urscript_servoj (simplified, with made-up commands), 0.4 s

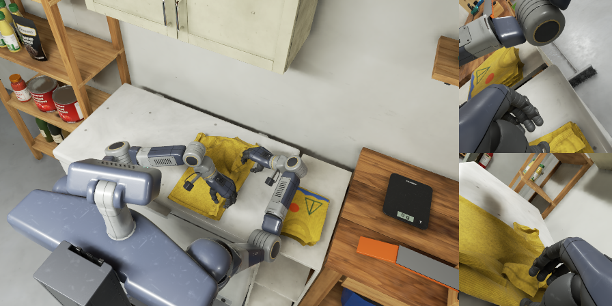R joints 21 57 -25 52 80 -86 -70, 620 -113 53, 10 40 -91, 22 89 41, 31, tips 15 24 124, 21 69 125, 4 70 125, -13 70 122, -28 72 109. L joints 14 70 -71 93 79 -73 -14, 405 -96 64, -1 0 -100, -5 100 0, 21, tips 15 -29 124, 21 -65 125, 4 -65 126, -13 -65 121, -28 -67 109. Torso joints 509. Base. Camera -236 -373 1211, 59 24 -77, 44 -90 5
right: servoj([0.3658, 0.9920, -0.4435, 0.9153, 1.4038, -1.5016, -1.2244])
right: rq_move(173)
right: set_thumb([0.015, 0.024, 0.124])
right: set_index([0.021, 0.069, 0.125])
right: set_middle([0.004, 0.070, 0.125])
right: set_ring([-0.013, 0.070, 0.122])
right: set_little([-0.028, 0.072, 0.109])
left: servoj([0.2373, 1.2160, -1.2426, 1.6259, 1.3787, -1.2688, -0.2524])
left: rq_move(199)
left: set_thumb([0.015, -0.029, 0.124])
left: set_index([0.021, -0.065, 0.125])
left: set_middle([0.004, -0.065, 0.126])
left: set_ring([-0.013, -0.065, 0.121])
left: set_little([-0.028, -0.067, 0.109])
set_torso([0.509])
set_base([0.000, 0.000, 0.0000])

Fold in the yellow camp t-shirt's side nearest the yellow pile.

right: servoj([0.3436, 1.0277, -0.4387, 0.8375, 1.4088, -1.4887, -1.2600])
right: set_little([-0.028, 0.073, 0.109])
left: servoj([0.1566, 1.2915, -1.2870, 1.5633, 1.3822, -1.3170, -0.1974])
left: rq_move(198)
left: set_thumb([0.015, -0.028, 0.124])
left: set_index([0.020, -0.065, 0.125])
left: set_little([-0.027, -0.067, 0.109])
